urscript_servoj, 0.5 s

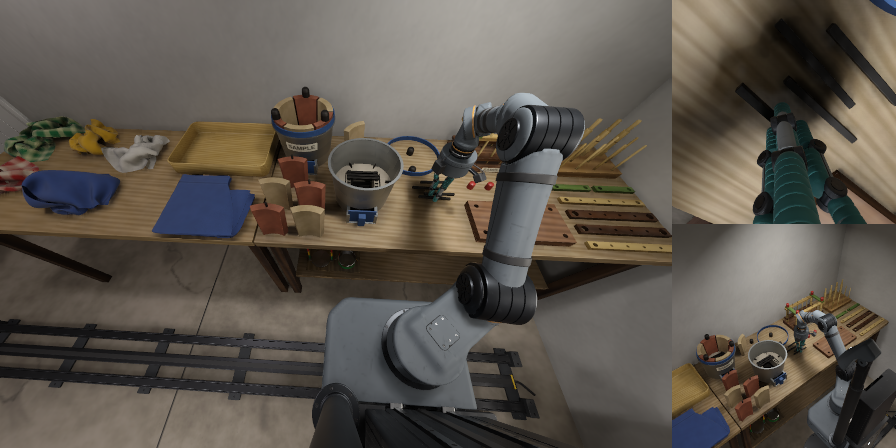R joints 54 -49 38 87 -17 64 -109, 569 -164 34, 1 0 -100, 100 -5 1, 16. Torso joints 594. Base. Camera 10 173 674, 54 3 -84, 6 -100 0
servoj([0.9461, -0.8599, 0.6690, 1.5161, -0.3030, 1.1125, -1.9072])
rq_move(224)
set_torso([0.594])
set_base([0.000, 0.000, 0.0000])

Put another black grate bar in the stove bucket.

servoj([0.9375, -0.8494, 0.6552, 1.5069, -0.3139, 1.1434, -1.9192])
rq_move(255)
